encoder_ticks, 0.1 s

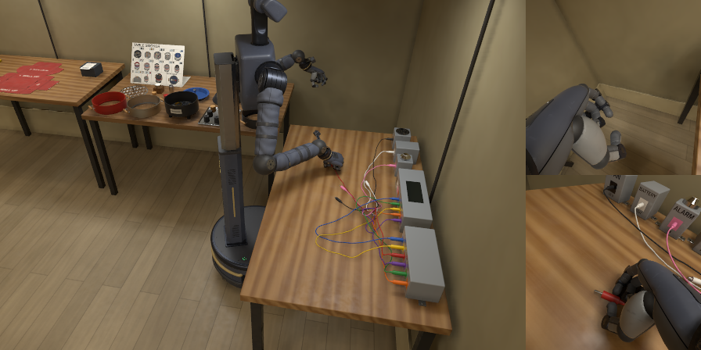R joints -17 36 -20 116 19 -45 40, 379 -181 846, 0 34 -94, 100 1 0, 5, tips 18 32 106, 18 61 108, 6 44 74, -10 40 66, -22 39 60. L joints -11 35 17 128 35 -78 42, 441 351 1024, 14 -31 -94, -91 -42 0, 12, tips 17 -27 107, 17 -66 108, 6 -44 74, -10 -40 66, -21 -39 60. Torso joints 831. Base. Camera -182 -1757 2032, 11 79 -60, 99 -14 -1
1851,2455,1818,3372,2268,1541,2498,5,18,32,106,18,61,108,6,44,74,-10,40,66,-22,39,60,1918,2449,2242,3508,2448,1158,2524,12,17,-27,107,17,-66,108,6,-44,74,-10,-40,66,-21,-39,60,831,0,0,2048

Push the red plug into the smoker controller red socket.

1851,2455,1818,3371,2268,1542,2497,1,17,34,106,18,56,108,6,44,75,-10,40,66,-22,39,60,1919,2449,2242,3508,2448,1158,2524,12,17,-27,107,17,-66,108,7,-44,74,-10,-40,66,-21,-39,60,831,0,0,2048
